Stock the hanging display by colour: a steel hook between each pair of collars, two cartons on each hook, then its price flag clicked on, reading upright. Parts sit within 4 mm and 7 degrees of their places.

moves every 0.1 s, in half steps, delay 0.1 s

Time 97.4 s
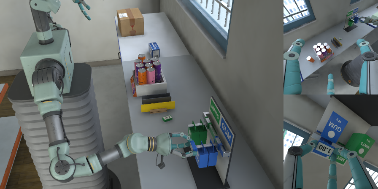C535 R542710459597522515485500599034t500453649i507513647m494513647e420701425 L427623649574558466485465408142t500582647i571459647m429459647e339641682

hold
hold
R498498502
hold
hold
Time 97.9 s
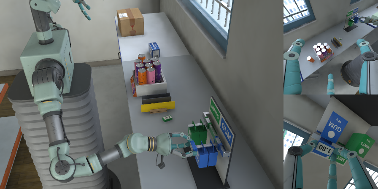C535 R542710459597522515485500599034t500453649i507513647m494513647e420701425 L428623649574558466485465408142t500582647i571459647m429459647e339641682

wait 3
R500500500500500498500
R500502500503502497500
R504502501
R506500501
R510496502
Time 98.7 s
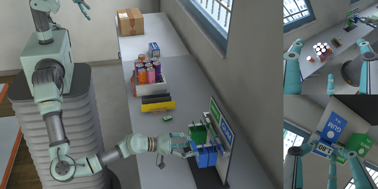C535 R543711460597520514486499599034t500453649i507513647m494513647e420703426 L428623649574558466485465408142t500582647i571459647m429459647e339641682

R512496503
R512498501
R510498500
hold
hold
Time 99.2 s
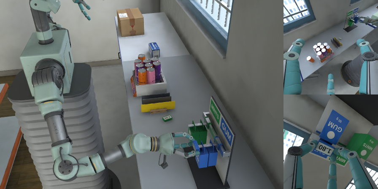C535 R546710460597520514486499599034t500453649i507513647m494513647e423703427 L428623649574558466485465408142t500582647i571459647m429459647e339641682

hold
R506500501
R514500501
R520502502
R526502504
